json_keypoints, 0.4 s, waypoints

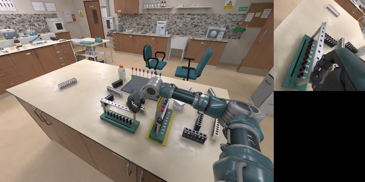R 549 -259 187, 0 1 -100, 91 41 0, 20, tips 13 28 124, 24 63 125, 6 62 124, -10 40 62, -21 40 56. Base. Head -29 35. Camera 130 -48 657, 71 -39 -58, -48 -88 0
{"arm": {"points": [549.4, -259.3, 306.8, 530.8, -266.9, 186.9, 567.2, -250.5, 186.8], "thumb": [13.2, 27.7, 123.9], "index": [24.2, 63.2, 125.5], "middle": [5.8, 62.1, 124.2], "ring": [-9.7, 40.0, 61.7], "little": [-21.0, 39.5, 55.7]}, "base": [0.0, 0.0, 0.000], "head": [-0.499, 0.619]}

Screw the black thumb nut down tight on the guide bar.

{"arm": {"points": [548.6, -259.8, 306.3, 536.4, -255.6, 186.4, 559.6, -262.8, 186.2], "thumb": [17.1, 40.3, 120.8], "index": [22.8, 54.7, 123.6], "middle": [5.8, 58.7, 123.2], "ring": [-9.6, 40.5, 57.5], "little": [-21.2, 40.6, 52.4]}, "base": [-0.1, 0.0, 0.000], "head": [-0.497, 0.617]}
